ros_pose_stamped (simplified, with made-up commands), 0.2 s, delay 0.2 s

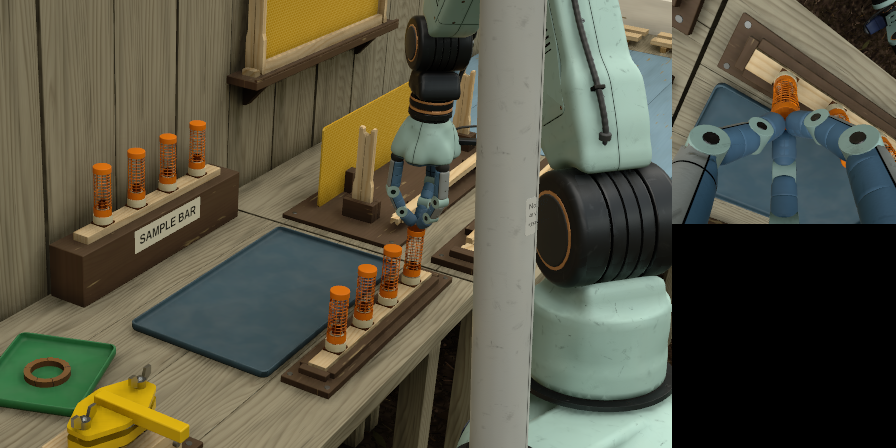R 382 -173 128, 0 0 -100, -40 92 0, 2, tips 0 -8 147, 9 5 147, -8 5 147. Base. Camera -594 898 776, 66 -62 -42, -66 -75 7
pose: {position: {x: 0.3825, y: -0.1733, z: 0.1283}, orientation: {x: -0.203, y: 0.979, z: 0.000, w: 0.001}}
gripper: {position: 0.0021}
thumb: {thumb_x: 0.0000, thumb_y: -0.0080, thumb_z: 0.1468}
index: {index_x: 0.0086, index_y: 0.0050, index_z: 0.1469}
middle: {middle_x: -0.0079, middle_y: 0.0047, middle_z: 0.1472}
base: {forward: 0.0000, left: 0.0000, turn_left: 0.000}

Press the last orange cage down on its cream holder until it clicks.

pose: {position: {x: 0.3827, y: -0.1730, z: 0.1215}, orientation: {x: -0.203, y: 0.979, z: 0.000, w: 0.001}}
gripper: {position: 0.0000}
thumb: {thumb_x: 0.0000, thumb_y: -0.0016, thumb_z: 0.1446}
index: {index_x: 0.0010, index_y: 0.0007, index_z: 0.1437}
middle: {middle_x: 0.0000, middle_y: -0.0001, middle_z: 0.1441}
base: {forward: -0.0001, left: 0.0001, turn_left: 0.000}
